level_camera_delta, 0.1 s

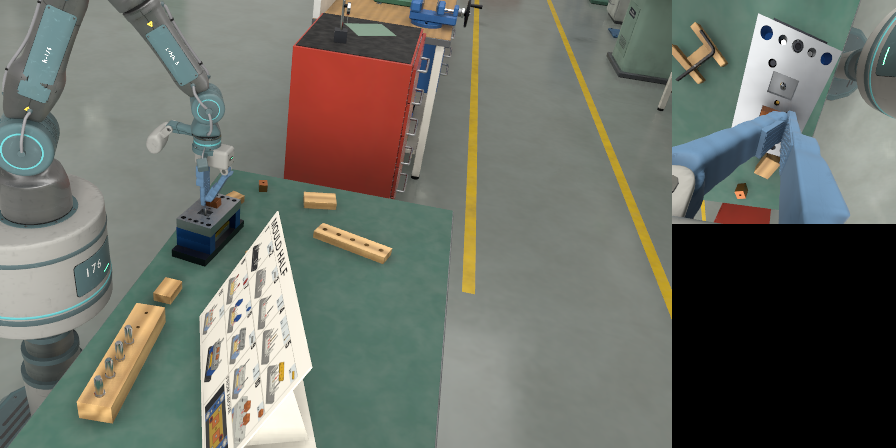R -228 817 1358, 0 100 0, -96 0 28, 0. Base. Camera 924, 6 53 84, 99 -11 0

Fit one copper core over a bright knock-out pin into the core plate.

R499489500500499500501 B500500500
